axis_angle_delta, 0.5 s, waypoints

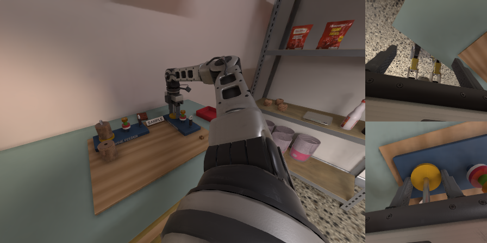R 386 -620 42, 0 0 -100, -88 48 0, 56. L 429 91 287, 0 0 -100, 0 -100 0, 110. Base. Head -65 30. Camera 79 -82 346, 37 -78 -50, -90 -43 0

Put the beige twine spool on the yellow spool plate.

right position: 0.0 0.1 2.4; gripper: 6.7
base: 0.0 0.0 0.0
